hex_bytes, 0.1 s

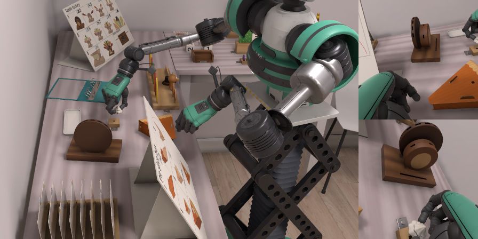R -176 923 1647, -1 100 1, -60 0 -80, 11, tips 18 28 106, 18 65 107, 6 44 64, -9 41 57, -21 41 52. L 76 875 1485, -16 92 36, 90 -1 43, 29, tips 15 -16 124, 15 -78 126, 6 -43 74, -10 -40 66, -21 -39 59. Base. Camera 978, 3 50 87, 100 -5 0

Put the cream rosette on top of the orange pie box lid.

8D27B878A800800800FFF8008008007F680E80B8008008007FA80C7FC7FC80E7F9800800800800800800B31800800800800800800800800800800800800800800800800800800
